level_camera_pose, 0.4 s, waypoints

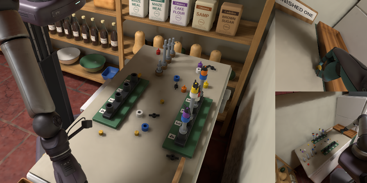R -171 708 350, 1 100 -3, 56 -3 -83, 6, tips 15 32 125, 15 62 125, 6 43 75, -10 40 66, -22 39 60. Base. Camera 739, 0 66 75, 100 0 0
R457677338501600497556497417006t500500500i500500500m500500500r500500500l500500500 B500500500

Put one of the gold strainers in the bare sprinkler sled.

R458668340501600497556497417000t501510497i501490497m500500497r500500497l501500497
